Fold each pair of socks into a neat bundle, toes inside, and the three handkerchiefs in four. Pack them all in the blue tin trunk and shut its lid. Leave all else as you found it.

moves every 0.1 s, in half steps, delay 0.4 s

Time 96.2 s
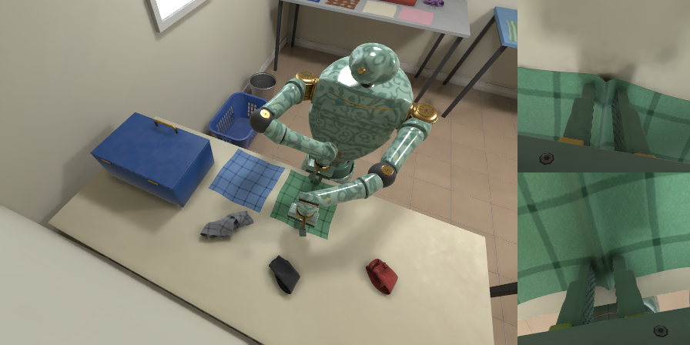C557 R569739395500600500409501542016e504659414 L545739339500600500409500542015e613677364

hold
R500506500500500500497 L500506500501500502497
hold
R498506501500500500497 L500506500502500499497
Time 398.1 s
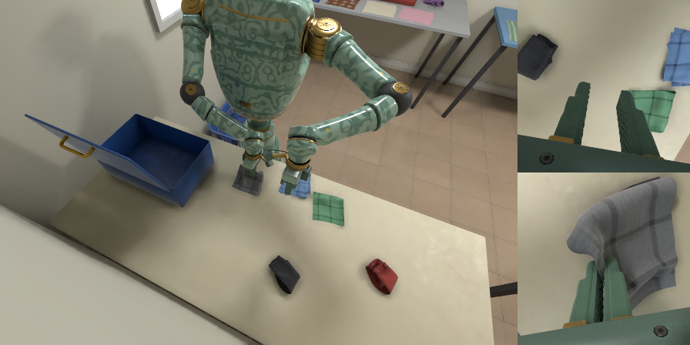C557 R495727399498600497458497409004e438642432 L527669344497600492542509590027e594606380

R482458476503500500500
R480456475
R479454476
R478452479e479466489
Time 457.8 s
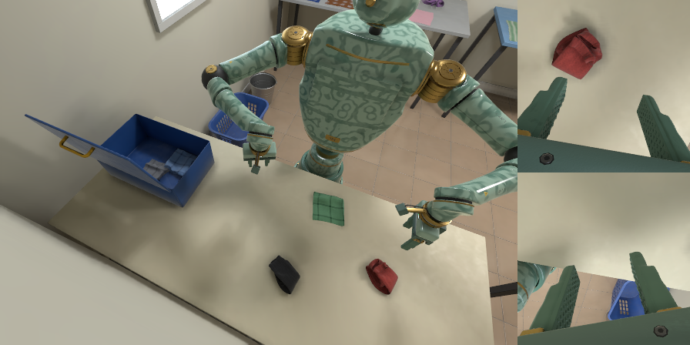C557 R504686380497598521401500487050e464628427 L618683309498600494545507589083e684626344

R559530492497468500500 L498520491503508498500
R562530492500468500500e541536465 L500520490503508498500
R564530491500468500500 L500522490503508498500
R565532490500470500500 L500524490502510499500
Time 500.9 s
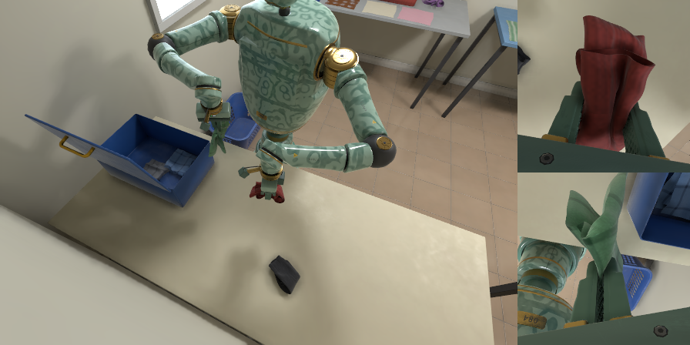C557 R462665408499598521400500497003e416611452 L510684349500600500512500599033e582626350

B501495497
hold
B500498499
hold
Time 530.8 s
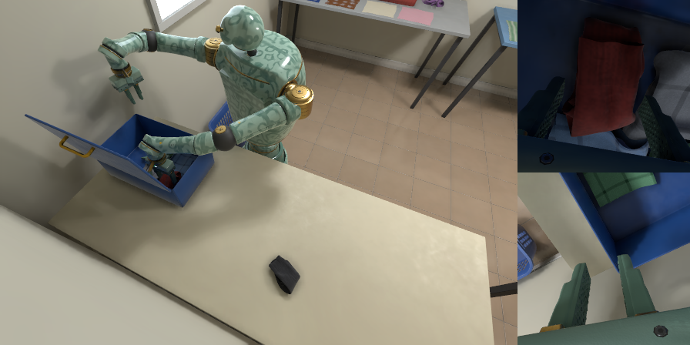C557 R369672456500600500436501424028e376641524 L398727391497600495409500542072e470659391

L510444503498502501500
L508454501498502501500
L507466499
L503482500
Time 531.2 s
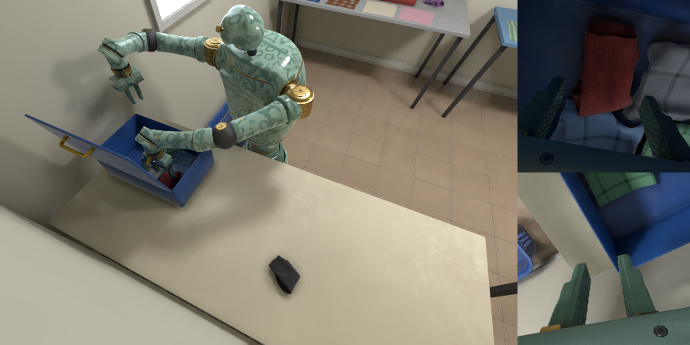C557 R369672456501600500435501424028e376641524 L399717391498600494410500544072e472651387

hold
L501500502
hold
L503496500500502500533
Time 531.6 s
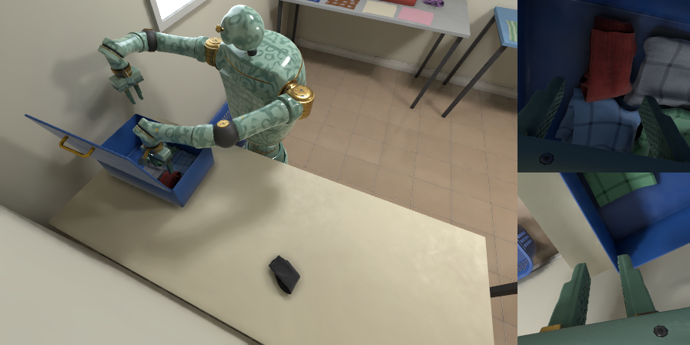C557 R369672456501600500436501424028e376641524 L400709391497600494411500545072e473647385

L506478498500504500500
L512458499500508500500
L520438497500510500500
L529428495499512498500
L535428490500514497500
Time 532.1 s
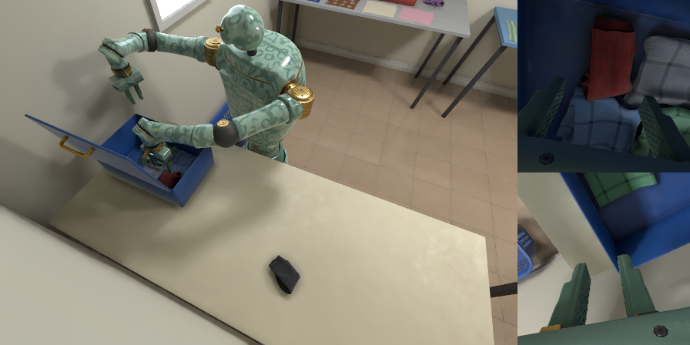C557 R369672456500600500436501424028e376641524 L400709391497600494411500546074e473647385

L540440489500516497500
L543456487500518497500
L546472484499522498500
L554484478500528497500
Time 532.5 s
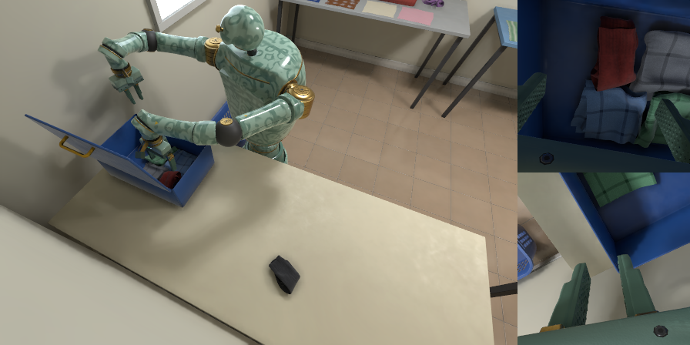C557 R369672456501600500436501424028e376641524 L404698390497600493414500552105e477640380

L559490472503534498500
L564492462503536498500
L568494454500538497500
L572494449500538497500
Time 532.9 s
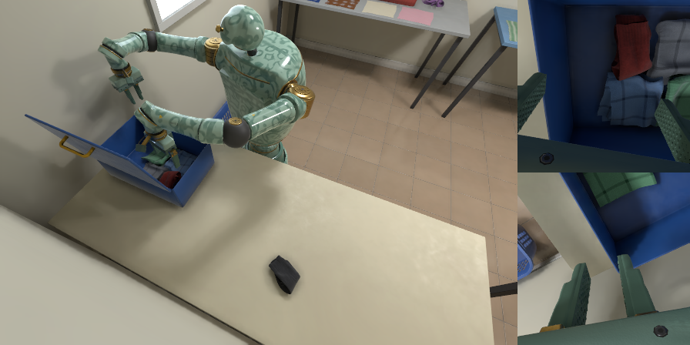C557 R369672456501600500436501424028e376641524 L414688387497600493424502565105e487634370

L574496445502536496500
L577496443502536496500
L578498441499536496500
L577500443500536497500
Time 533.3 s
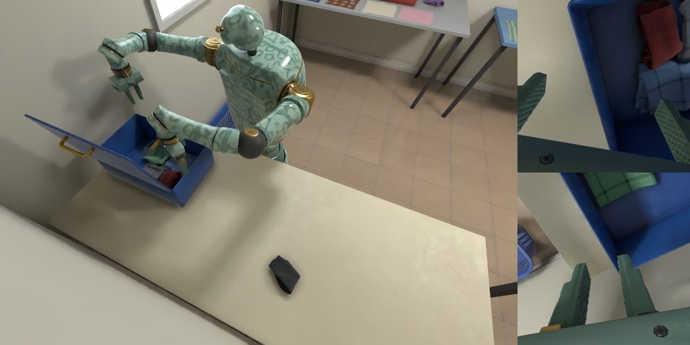C557 R369672456501600500436501424028e376641524 L428686379497600495444502583105e500635360

L575502444502534496500
L574506442500534497500
L574508439500532497500
L579514438500532497500
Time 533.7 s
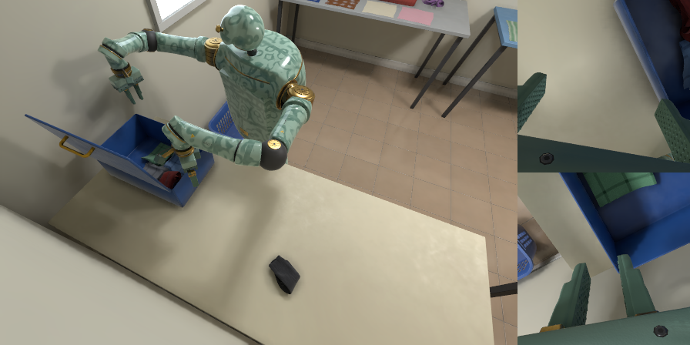C557 R369672456501600500436501424028e376641524 L441685368498600496464503593105e513637354

L579518436502532499500
L581524434502532499500
L580526433500530500500
L580528433499532498500
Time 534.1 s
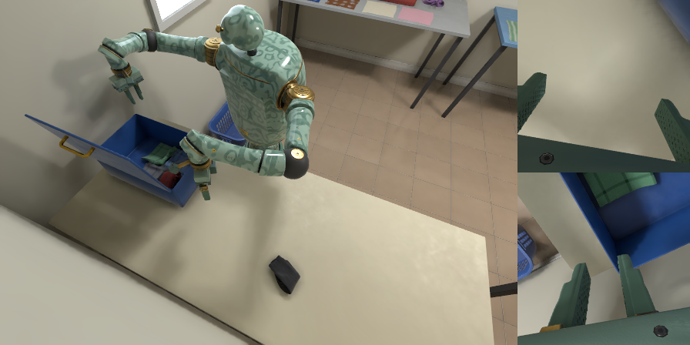C557 R369672456501600500436501424028e376641524 L459687354499600498491502600105e533643349

L578530434499532498500
L575532434502532499500
L574532435502532499500
L573532438499532498500
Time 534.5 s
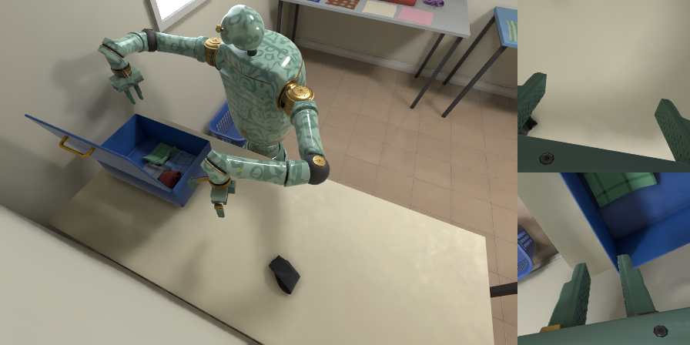C557 R369672456501600500436501424028e376641524 L473691342498600499512501599105e545647349

L570532440499532498500
L565530444499530498500
L561530448500526500500
L557528450500522500500
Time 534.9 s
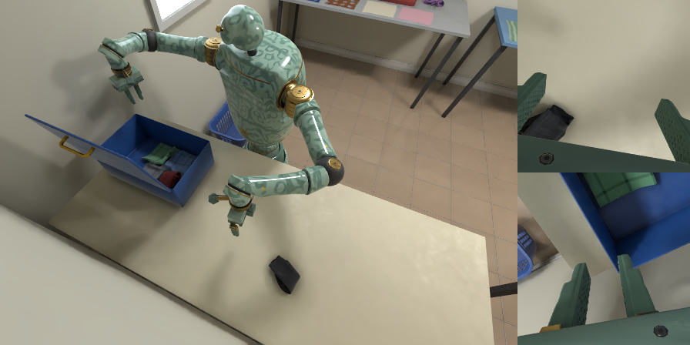C557 R369672456500600500435501424028e376641524 L491699326499600500538500593105e559653352

L556528451498520501500
L554530453497518500500
L551530455497516500500
L550532456500516500500
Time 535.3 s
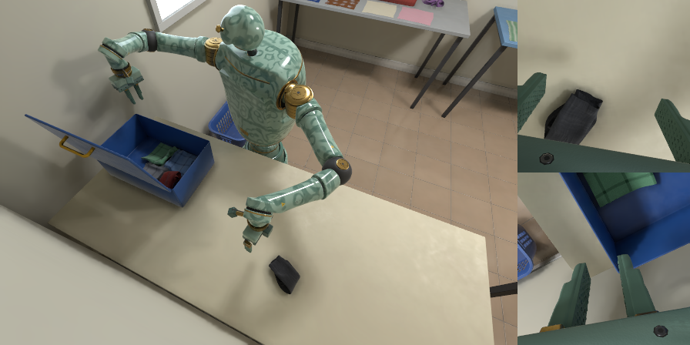C557 R369672456500600500436501424028e376641524 L503705315500600501554500584105e564655353

L549532459500518500500
L548532460497518500500
L542530462497516500500
L531526471500512500500
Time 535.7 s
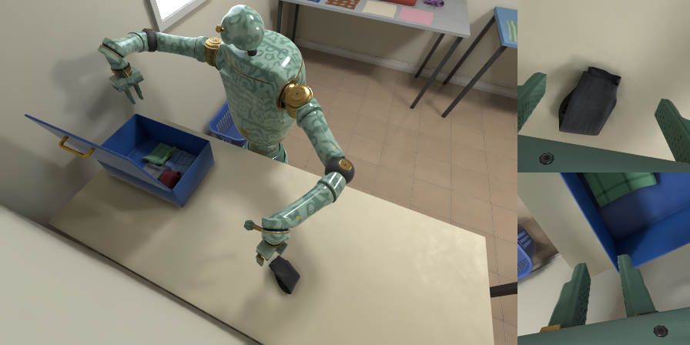C557 R369672456500600500436501424028e376641524 L514711305500600500565500576105e567657354

L521518481500508500500
L511508491
L504502499497502500500
hold
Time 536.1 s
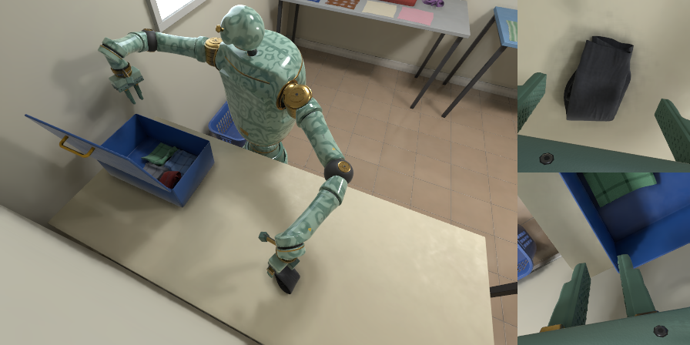C557 R369672456500600500436501424028e376641524 L524718296500600500574500567105e566660354

hold
L500508497
L500520497
L500532497
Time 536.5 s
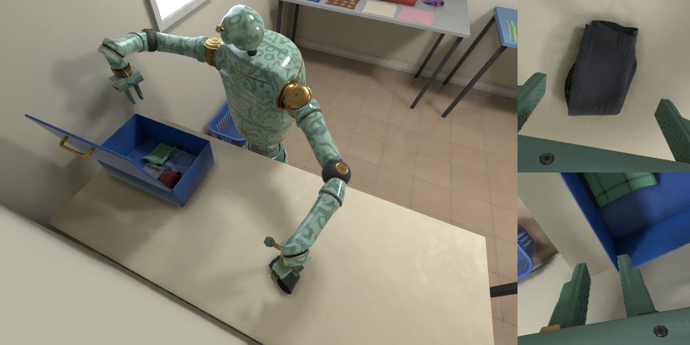C557 R369672456500600500435501424028e376641524 L527720293500600500577500564105e565661354

L502538499
L502538499
L502534499
L500530500
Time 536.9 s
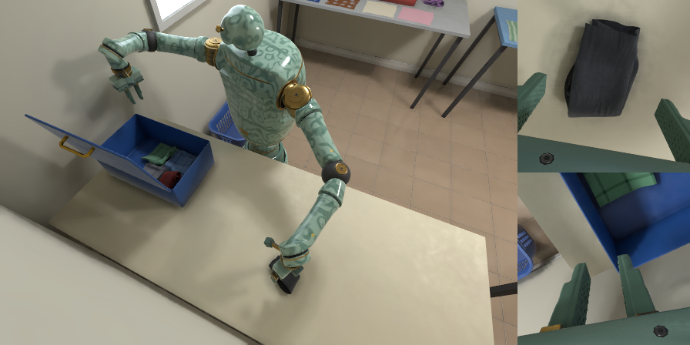C557 R369672456500600500436501424028e376641524 L527722293500600500577500564105e565662354

L500526500
L500524500
L500522500
L501518502
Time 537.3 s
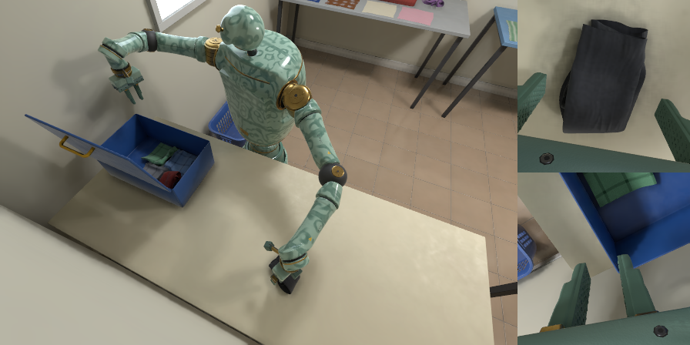C557 R369672456500600500436501424028e376641524 L527731292500600500577500564105e562666354

L501516502
L500510500
L500506500
hold
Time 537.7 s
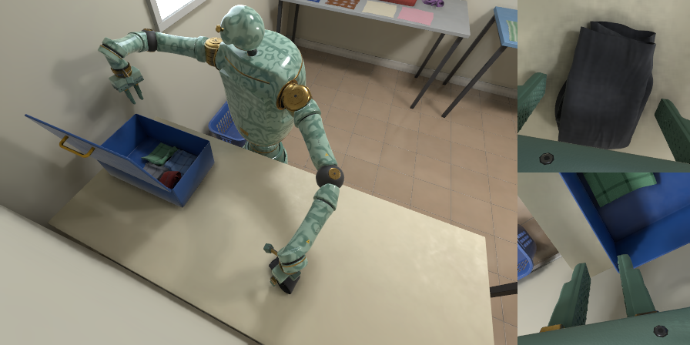C557 R369672456500600500436501424028e376641524 L527736292500600500577500564105e561667354

hold
hold
L500498500500500500496
hold
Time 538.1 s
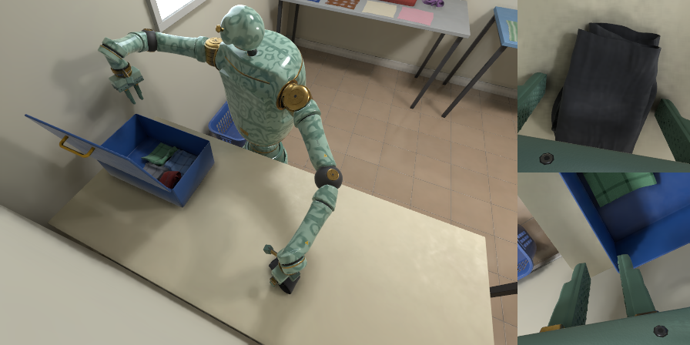C557 R369672456500600500435501424028e376641524 L527739292500600500577500564105e560668355

L501498502500500500496
hold
L501500502500500500496
L500500500
L500500500500500500496
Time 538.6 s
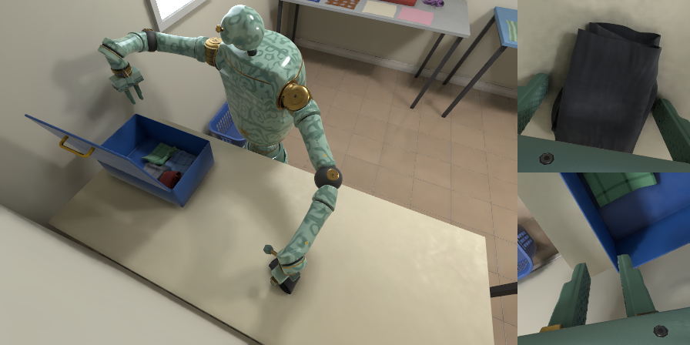C557 R369672456500600500436501424028e376641524 L527739292500600500577500564097e560668355

hold
L500498500500500500496
hold
L500498500500500500496
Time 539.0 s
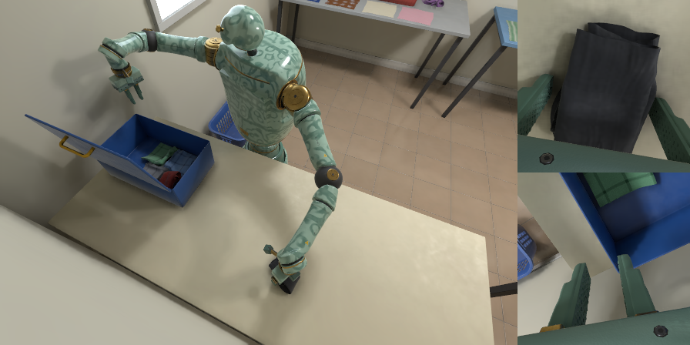C557 R369672456500600500436501424028e376641524 L527739292500600500577500564093e560668355

hold
L501500502500500500496
hold
L501498502500500500496
